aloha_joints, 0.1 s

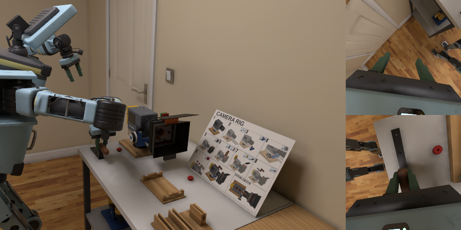R joints 105 50 -104 127 -98 62 -12, 365 -139 921, 0 29 -96, 100 -1 0, 24. L joints 152 74 -105 129 -80 92 -1, 387 332 1170, 33 -1 -94, -78 -57 -27, 70. Torso joints 469. Base. Camera -50 -1344 1474, 53 79 -29, 84 -54 6
[2.645, 1.297, -1.839, 2.253, -1.394, 1.601, -0.024, 0.64, 1.832, 0.870, -1.810, 2.214, -1.705, 1.079, -0.218, 0.21, 0.469, 0.000, 0.000, 0.000]

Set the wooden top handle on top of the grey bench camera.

[2.645, 1.298, -1.840, 2.253, -1.394, 1.601, -0.024, 0.64, 1.910, 0.885, -1.737, 2.228, -1.584, 1.154, -0.236, 0.00, 0.469, 0.000, 0.000, 0.000]
